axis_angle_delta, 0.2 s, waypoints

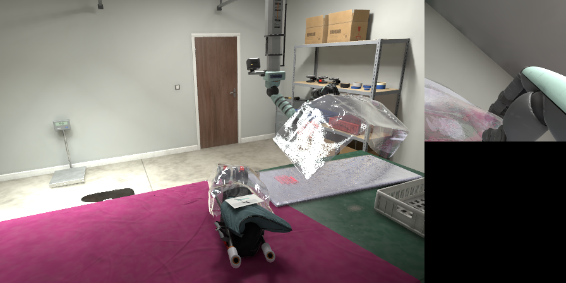R -253 687 653, -14 91 -38, -6 38 92, 10, tips 13 24 124, 21 49 125, 5 49 127, -11 50 120, -36 85 110. Base. Camera 851 2563 967, -9 -95 -31, -99 11 -4

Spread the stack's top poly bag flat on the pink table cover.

position: 0.0 0.1 9.7; rotation: 0.99 0.15 0.06 8.2; gripper: 0.1; thumb: 0.6 3.6 -1.4; index: -0.2 -2.0 -0.9; middle: 0.0 -1.2 -0.7; ring: 0.0 -0.2 -0.1; little: -0.1 0.2 -0.1
base: 0.0 0.0 0.0
